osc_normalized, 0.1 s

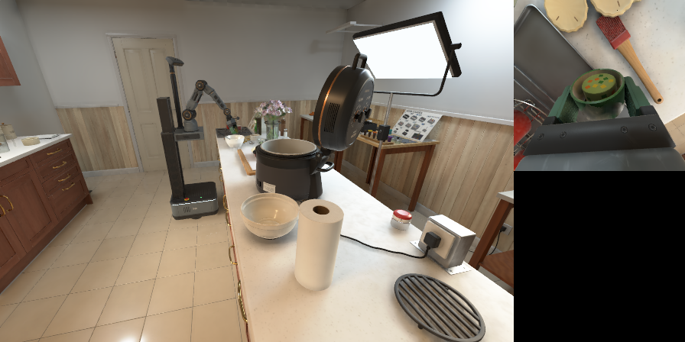R 486 -171 71, 31 -21 -93, -56 -83 0, 71. Base. Camera 204 -2320 545, 21 89 -40, 97 -24 -1

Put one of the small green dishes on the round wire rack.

[-0.035, 0.017, 0.003, 0.000, 0.000, -0.097, -0.34, 0.000, 0.000, 0.000]
